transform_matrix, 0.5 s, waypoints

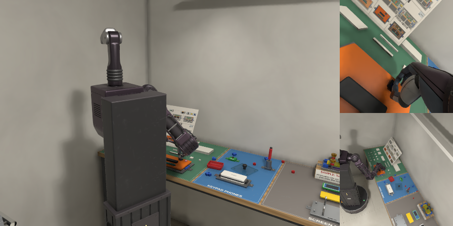R 216 -515 22, -4 11 -99, 33 -94 -12, 0, tips 15 33 91, 16 43 92, 5 36 62, -8 34 55, -18 33 50. Base. Camera -965 506 754, 76 -60 -27, -62 -79 1
matrix: 0.945 0.325 -0.042 0.216 0.328 -0.938 0.110 -0.515 -0.004 -0.117 -0.993 0.022; gripper: 0.000; thumb: 0.015 0.033 0.091; index: 0.016 0.043 0.092; middle: 0.005 0.036 0.062; ring: -0.008 0.034 0.055; little: -0.018 0.033 0.050
base: 0.000 0.000 0.000

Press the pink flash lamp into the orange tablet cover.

matrix: 0.944 0.329 0.000 0.216 0.329 -0.944 -0.001 -0.515 0.000 0.001 -1.000 0.005; thumb: 0.015 0.039 0.087; index: 0.017 0.038 0.088; middle: 0.005 0.036 0.059; ring: -0.008 0.034 0.052; little: -0.018 0.033 0.047
